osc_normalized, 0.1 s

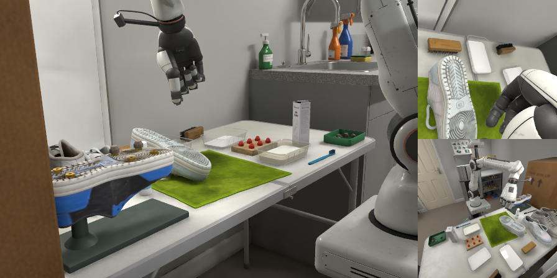R 595 143 904, -25 6 -97, 67 -71 -22, 9, tips 25 45 155, 25 88 157, 9 62 105, -14 57 94, -30 56 85. Base. Camera -164 844 1072, 66 -71 -24, -73 -68 -3

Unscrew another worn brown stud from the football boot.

[-0.063, 0.166, 0.019, -0.024, -0.047, -0.009, 0.87, 0.000, 0.000, 0.000, 0.000, 0.000, 0.000, 0.000, 0.000, 0.000, 0.000, 0.000, 0.000, 0.000, 0.000, 0.000, 0.000, 0.000, 0.000]
